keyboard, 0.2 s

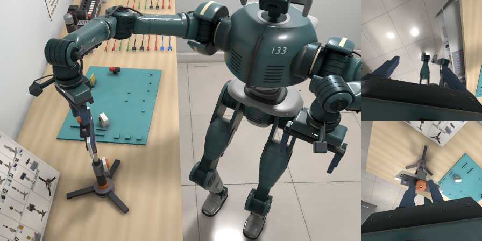R -278 667 671, 0 100 -1, -69 1 73, 35. L 312 672 531, 0 100 0, -85 0 53, 110. Base. Camera 1025, 0 71 70, 100 0 0

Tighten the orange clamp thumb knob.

R> q22 j1
